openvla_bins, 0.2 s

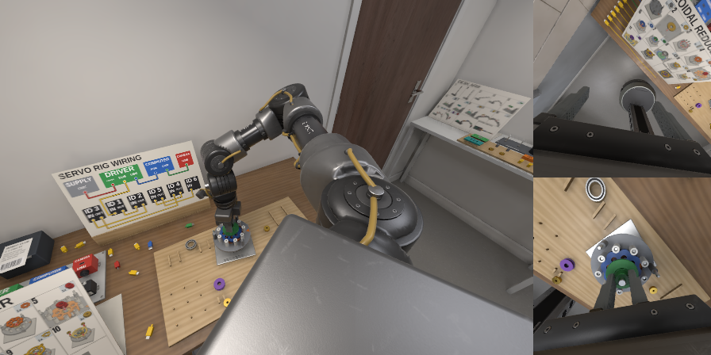R -128 167 744, 0 75 67, 7 -66 74, 23. L -588 336 88, 0 74 67, 50 -58 64, 110. Base. Head -60 42. Camera 754, 0 -74 -67

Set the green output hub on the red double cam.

128 130 130 128 128 128 42 128 128 128 128 128 128 255 128 128 128 128 128
